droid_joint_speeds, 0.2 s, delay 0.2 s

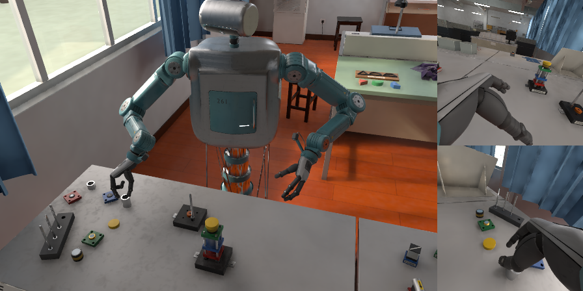R joints 10 49 -24 115 3 -83 113, 465 -388 889, 40 13 -91, 35 -94 2, 13, tips 15 27 124, 15 67 126, 6 44 74. L joints -13 56 -13 126 35 -25 76, 401 212 935, 20 -76 -62, -97 -26 0, 96, tips 15 12 123, 21 -106 124, 4 -106 125. Torso joints 360. Base. Camera 1407 166 1770, -82 -15 -55, -16 99 -4

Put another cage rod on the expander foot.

[0.18, 0.15, 0.11, -0.76, 0.31, 0.70, -0.33, 0.86, 0.000, 0.000, 0.000, 0.000, 0.000, 0.000, 0.000, 0.000, 0.000, 0.00, 0.00, 0.01, 0.01, 0.00, -0.01, 0.01, 0.00, 0.000, 0.000, 0.000, 0.000, 0.000, 0.000, 0.000, 0.000, 0.000, -0.003, 0.000, 0.000, 0.00]
